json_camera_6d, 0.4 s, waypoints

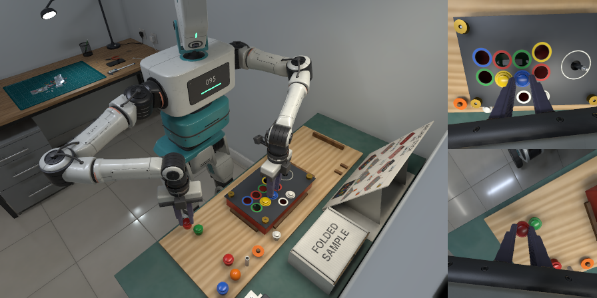R -126 239 910, 4 74 67, 99 -12 8, 23. L 180 151 995, 4 74 67, 62 -54 56, 30. Base. Camera 1681, -4 -74 -67
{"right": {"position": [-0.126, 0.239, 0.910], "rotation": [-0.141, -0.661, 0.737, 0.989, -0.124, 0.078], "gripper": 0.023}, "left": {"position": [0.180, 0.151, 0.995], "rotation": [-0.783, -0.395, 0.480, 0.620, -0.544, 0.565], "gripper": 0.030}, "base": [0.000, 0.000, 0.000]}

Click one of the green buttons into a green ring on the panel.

{"right": {"position": [-0.042, 0.200, 0.931], "rotation": [-0.141, -0.661, 0.737, 0.989, -0.124, 0.078], "gripper": 0.000}, "left": {"position": [0.190, 0.092, 1.004], "rotation": [-0.786, -0.388, 0.481, 0.617, -0.544, 0.569], "gripper": 0.039}, "base": [0.000, 0.000, 0.000]}
